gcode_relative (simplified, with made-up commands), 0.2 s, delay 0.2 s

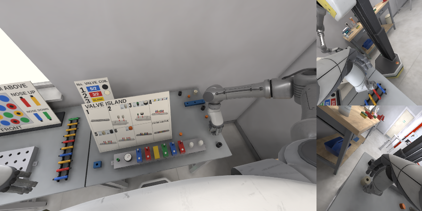R 403 -402 35, -1 0 -100, -100 3 1, 35, tips 14 25 134, 25 76 135, 7 76 135, -11 43 72. L 256 464 202, 0 0 -100, 36 93 0, 45, tips 14 -20 134, 26 -81 136, 6 -81 135, -11 -44 71. Base. Head -11 54. Camera 126 -13 752, 57 -11 -81, -19 -98 0

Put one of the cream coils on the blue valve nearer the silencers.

T1 G91 G1 X0.7 Y-0.3 Z-0.4 A0.0 B0.0 C0.0 S35.1
